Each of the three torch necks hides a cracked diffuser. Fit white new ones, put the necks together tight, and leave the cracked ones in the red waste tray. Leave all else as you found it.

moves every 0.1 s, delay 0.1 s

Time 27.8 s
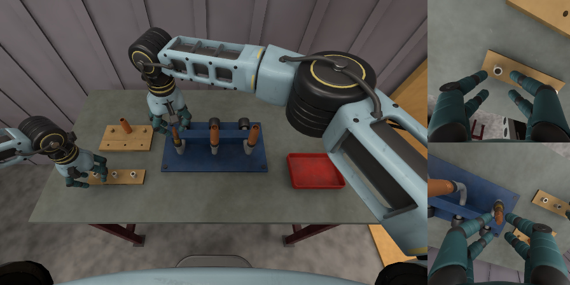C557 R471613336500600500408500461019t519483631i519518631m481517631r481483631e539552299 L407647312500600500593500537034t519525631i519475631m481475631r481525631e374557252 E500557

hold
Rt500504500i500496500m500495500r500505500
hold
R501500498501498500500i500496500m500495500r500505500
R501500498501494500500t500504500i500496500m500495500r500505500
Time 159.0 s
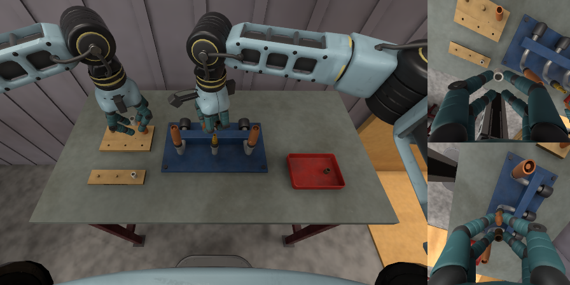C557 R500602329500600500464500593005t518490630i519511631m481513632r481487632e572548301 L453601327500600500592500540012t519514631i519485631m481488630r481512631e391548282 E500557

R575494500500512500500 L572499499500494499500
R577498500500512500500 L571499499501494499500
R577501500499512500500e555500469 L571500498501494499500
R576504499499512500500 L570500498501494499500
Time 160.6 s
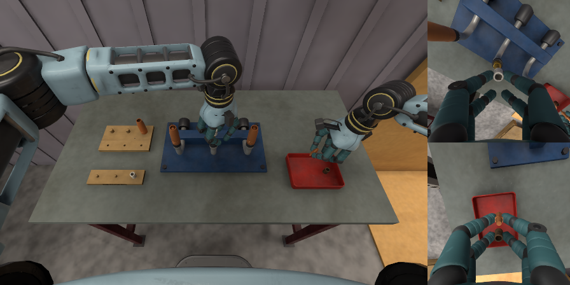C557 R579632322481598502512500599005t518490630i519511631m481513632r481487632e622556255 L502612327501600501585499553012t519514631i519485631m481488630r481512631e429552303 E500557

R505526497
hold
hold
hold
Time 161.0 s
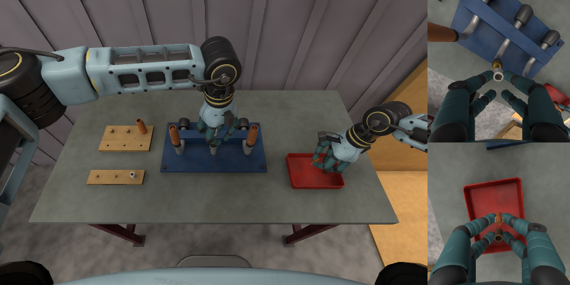C557 R583642320480598503515500599005t518490630i519511631m481513632r481487632e622558254 L502612327501600501585499553012t519514631i519485631m481488630r481512631e429552303 E500557

hold
hold
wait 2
R498499500 L498500499
R497498500 L497500499
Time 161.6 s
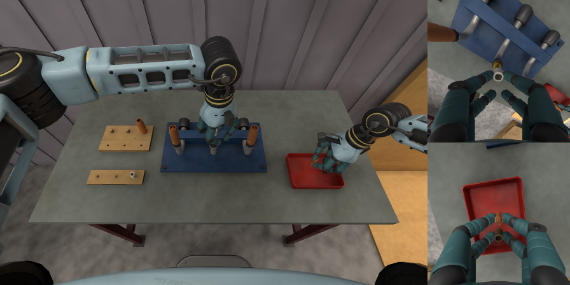C557 R583642320480598503515500599005t518490630i519511631m481513632r481487632e622558254 L502612327501600501585499553012t519514631i519485631m481488630r481512631e429552303 E500557

hold
L497500499
hold
hold
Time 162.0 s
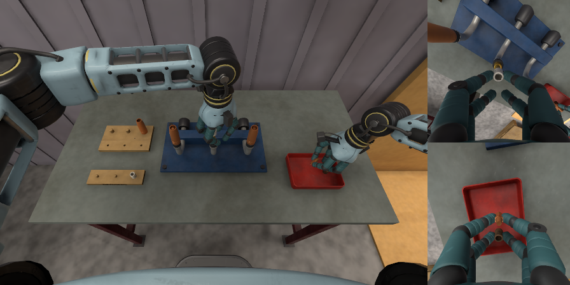C557 R582642321480598503515500599005t518490630i519511631m481513632r481487632e622558254 L502613327501600501585499553012t519514631i519485631m481488630r481512631e428552303 E500557

hold
R499506499 L499501498500502500500
R499513499 L498502498500505500500
R499521499 L497503497500510500500
R499524499 L496503498500516500500
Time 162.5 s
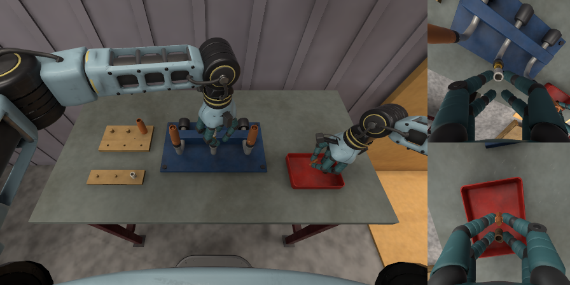C557 R582644321480598503515500599005t518490630i519511631m481513632r481487632e622559255 L502613327501600501586499550012t519514631i519485631m481488630r481512631e428552303 E500557

R499522499 L496502497500520500500
R499517499e497503507 L496502497500523500500
R499510498 L495503497500524499500
L495503498500522499500
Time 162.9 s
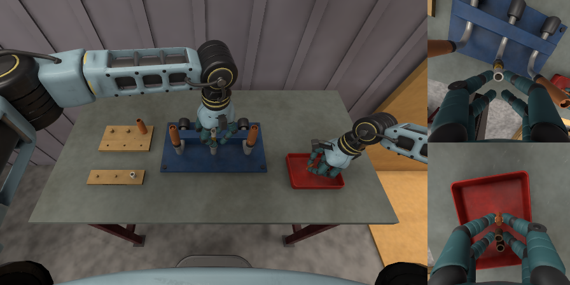C557 R582651321480598503515500599005t518490630i519511631m481513632r481487632e621561257 L501614326501600501595499531012t519514631i519485631m481488630r481512631e427552303 E500557

L496502498500516500500
L497501499
hold
hold
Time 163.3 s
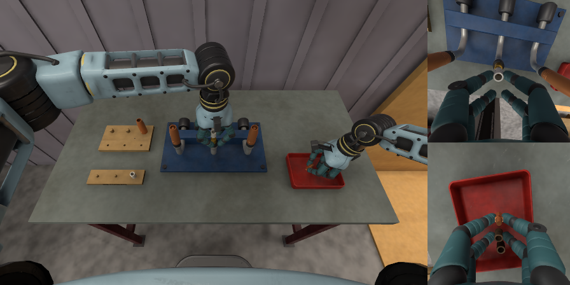C557 R582652321480598503515500599005t518490630i519511631m481513632r481487632e621561257 L500615326501600501599499514012t519514631i519485631m481488630r481512631e426553302 E500557

hold
hold
Rm500511500r500489500
Rm500509499r500491499
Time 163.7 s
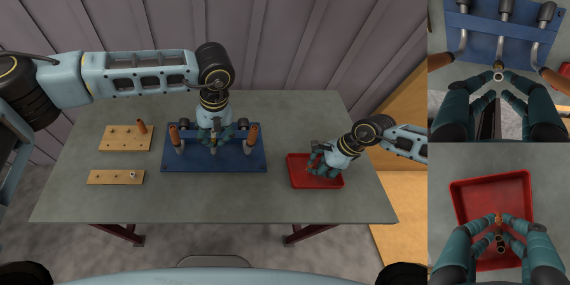C557 R582652321480598503515500599005t518490630i519511631m481513632r481487632e621561257 L500615326501600501599499514012t519514631i519485631m481488630r481512631e426553302 E500557

Rm500508498r500492498
Rm500508500r500493500
Rm500503501r500497501
Rm500501501r500499501
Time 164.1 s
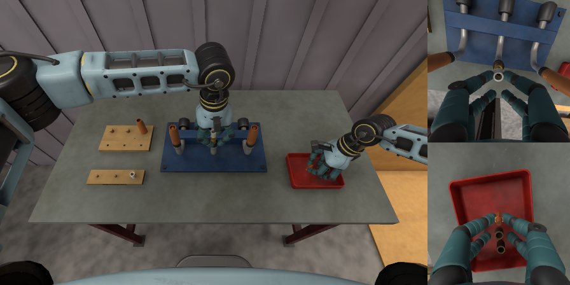C557 R582652321480598503515500599005t518490630i519511631m481523631r481477631e621561257 L500615326501600501599499514012t519514631i519485631m481488630r481512631e426553302 E500557

hold
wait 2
R499488499 L499503499
R499476499 L499507499
R497457500 L499510499
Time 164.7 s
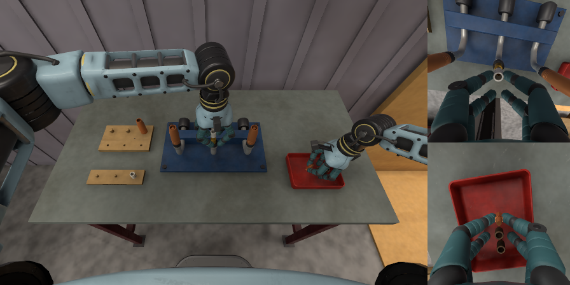C557 R582651321480598503515500599005t518490630i519511631m481523632r481477632e621561257 L500615326501600501599499514012t519514631i519485631m481488630r481512631e426553302 E500557

R493443502500500499500 L499510499
R486434505499500497500 L499508499
R478430509499500494500
R470430512498500491500
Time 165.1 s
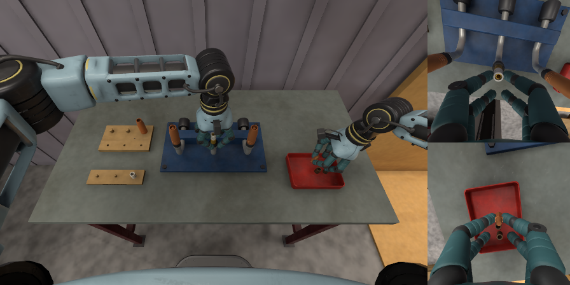C557 R581636321481598503515500599005t518490630i519511631m481523632r481477632e622557254 L500618326501600500599499514012t519514631i519485631m481488630r481512631e427554302 E500557

R465431514498500490500e488486533
R463432515498500489500
R463434515498500489500
R468444512498500491500
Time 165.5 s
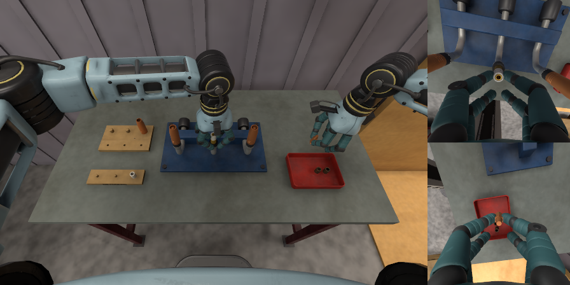C557 R572615326490600502515500599005t518490630i519511631m481523632r481477632e620553262 L500618326501600501599499514012t519514631i519485631m481488630r481512631e427554303 E500557

R474456509499500493500
R484473504
R491485502
R496494500500500499500
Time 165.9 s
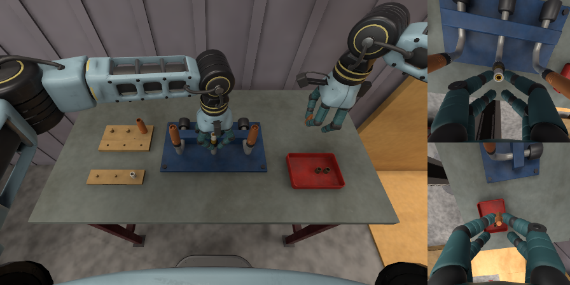C557 R564599329499600500515500599005t518490630i519511631m481523632r481477632e615548271 L500618326501600501599499514012t519514631i519485631m481488630r481512631e427554302 E500557

hold
hold
hold
hold
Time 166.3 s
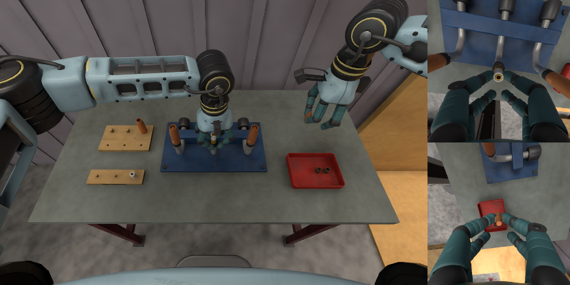C557 R563598330500600500515500599005t518490630i519511631m481523632r481477632e614548272 L500618326501600501599499514012t519514631i519485631m481488630r481512631e427554302 E500557

hold
R500500498
hold
hold
R499499499
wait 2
L499499499t500499500i500501500
R498499499500499500500 Lt500499500i500499500
R492499499500496500500 Lt500502500i500498500m500498500r500502500
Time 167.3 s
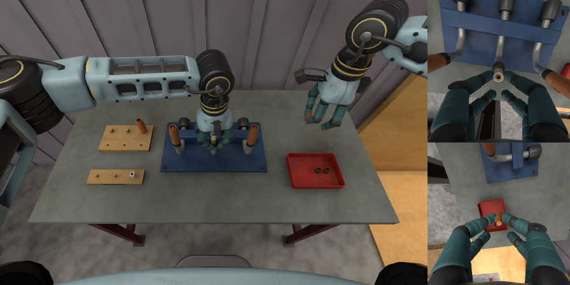C557 R563598330500600500515500599005t518490630i519511631m481523632r481477632e614548272 L500618326501600501599499514012t519514631i519485631m481488630r481512631e427554302 E500557

R484499500500492500500 L499497499t500505500i500496500m500495500r500505500
R472499501500486500500 L499489499t500512500i500490500m500489500r500511500
R462499502500480500500 L498478499t500522500i500479500m500477501r500522501
R454499503500476500500 L494462500t500520500i500481500m500478501r500521501
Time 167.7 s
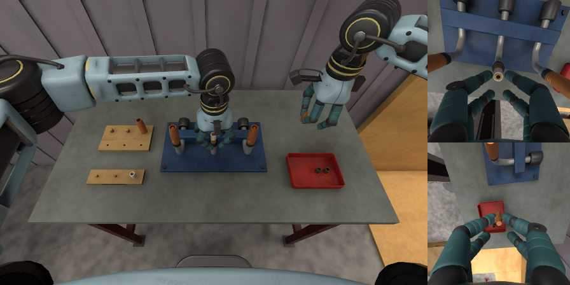C557 R559598330500600500508500600005t518490630i519511631m481523632r481477632e612548275 L500617326501600501599499514021t519519632i519481631m481484631r481516631e427554302 E500557

R451499503501474500500 L486451501t500513499r500516500e488474497
R449499503501474500500e470497529 L468458504e472478492
R449499502501474500500e469496527 L450472507
R448499502501474500500 L436486509
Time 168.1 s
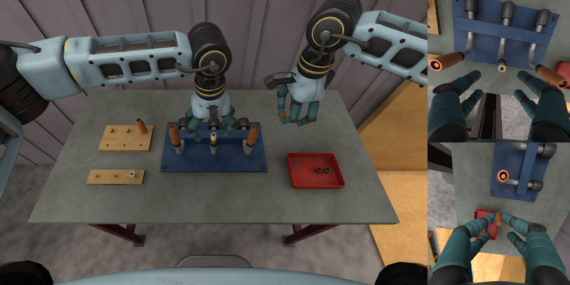C557 R545598331500600500482500598005t518490630i519511631m481523632r481477632e604547283 L497605327501600501599499514058t519538631i519463631m481464632r481536631e423547301 E500557

R447500502501474500500 L429495511500500500500
R447500502500474501500 L426499512
R448499502500473501500 L427502513
R449499502500474501500 L431509517499498501500
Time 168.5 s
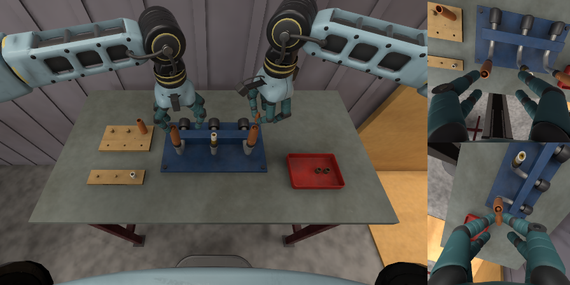C557 R529599333500600500455500589005t518490630i519511631m481523632r481477632e594547292 L477602331502600501599498514059t519538631i519463631m481462632r481538631e407547295 E500557

R449499502501474501500 L437518522499495501500
R449501502501474501500 L445529529499492501500
R451505502501475501500 L453538534500490501500
R462516501501480501500 L458543537500489502500
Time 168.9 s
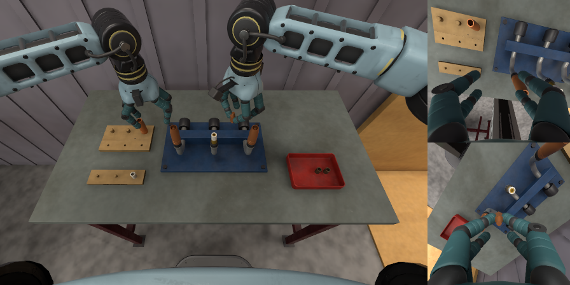C557 R513599334500600500431500573005t518490630i519511631m481523632r481477632e581547298 L456606338502600500598498518059t519538631i519463631m481462632r481538631e397549288 E500557

R475527500501487501500 L461545539500488502500
R488533499 L464546538501488502500
R496531499 L468546535501489502500
R500522499 L476542525501491501500
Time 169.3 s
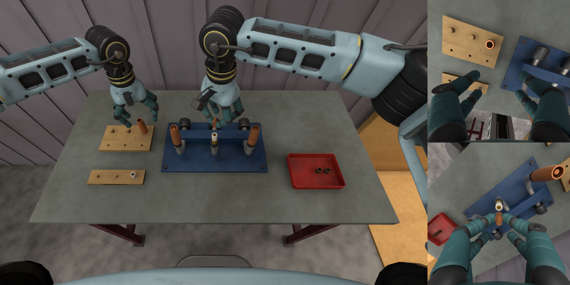C557 R503605334500600500419499559005t518490630i519511631m481523632r481477632e572550300 L443620350501600499595499530059t519538631i519463631m481462632r481538631e398555289 E500557

L486536515
R501504498 L494524506
hold
hold
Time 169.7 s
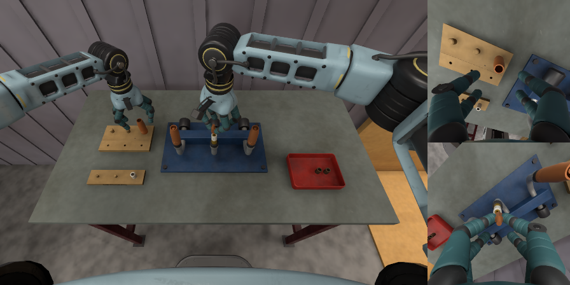C557 R502611334499600501419499559005t518490630i519511631m481523632r481477632e572553300 L437632357501600499593500537059t519538631i519463631m481462632r481538631e402560291 E500557

R501499499500499500500
L501500499
hold
hold
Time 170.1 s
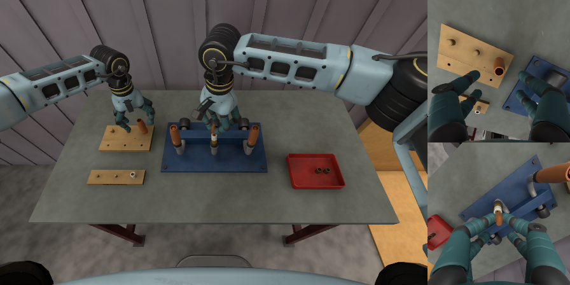C557 R502611334499600501419499558005t518490630i519511631m481523632r481477632e572553301 L437634357500600500593500537059t519538631i519463631m481462632r481538631e402560291 E500557

hold
hold
R502499498 L502498499
R503499498 L503498499
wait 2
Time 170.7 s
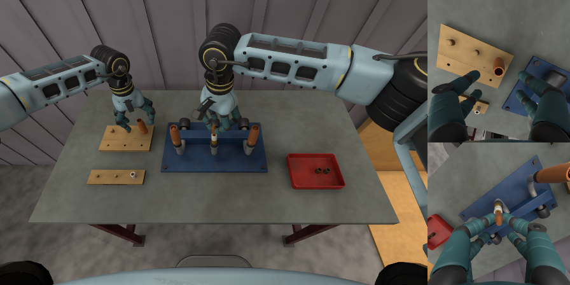C557 R502611334499600501419499558005t518490630i519511631m481523632r481477632e572553300 L437634357500600500593500537059t519538631i519463631m481462632r481538631e402560291 E500557

hold
L501499498
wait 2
R501500499 L500505498t500490500i500510500m500509499r500490500
R501501499500501500500 L501511498t500488500i500512500m500512499r500488500
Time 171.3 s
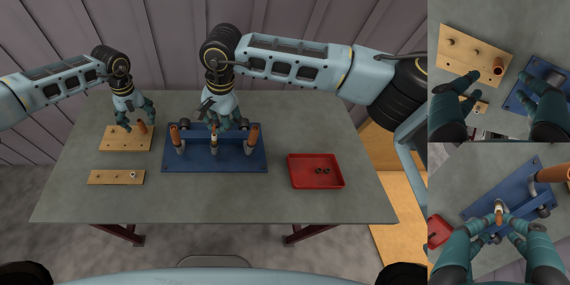C557 R503611334499600501419499558005t518490630i519511631m481523632r481477632e572553300 L437634357500600500593500537059t519538631i519463631m481463632r481538631e402560291 E500557

R501502498500502500500 L501519498t500488500i500512500m500512500r500488500
R501504498500504500500 L501523499t500488500i500512500m500512500r500488500
R502505498500507500500 L501523499t500488500i500512500m500512500r500488500
R502505498500510500500 L500520499t500497500i500506499m500505499r500494499
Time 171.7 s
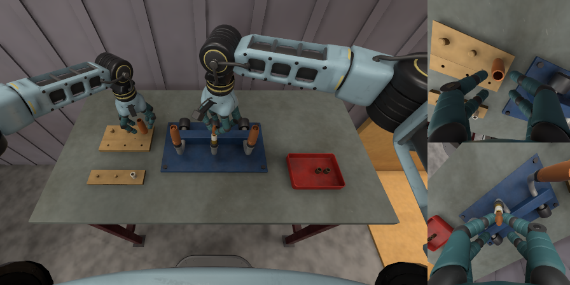C557 R503612334499600501420499560005t518490630i519511631m481523632r481477632e572553300 L437640357500600499593500537030t519523631i519476631m481476631r481524631e403562291 E500557

R503504497500514500500 L500513498t500487495i500521492m500521492r500479492
R503503497500518500500 Lt500496499i500506498m500506498r500494498
R503501496500526500500 L501502499t500484494i500523490m500521491r500479491
R504500494500536500500 Lt500475487i500537477m500528482r500472482
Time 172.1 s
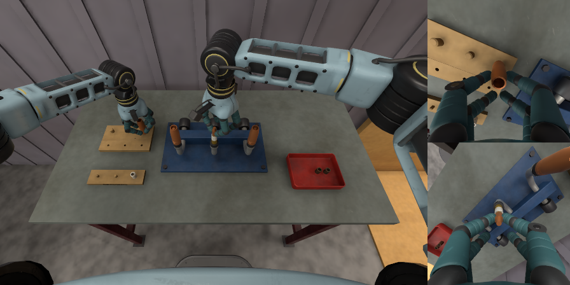C557 R503613334500600501430499572005t518490630i519511631m481523632r481477632e573554300 L437644357500600500593500537018t519517630i519483630m481490627r481510628e404565292 E500557

R504500492500550500500 Lt500470483i500543469m500533475r500467475
R504500490500562500500 Lm500529478r500471478
R503500488500570500500 Li500543469
R501500488500574500500e501500500 Lt500472485
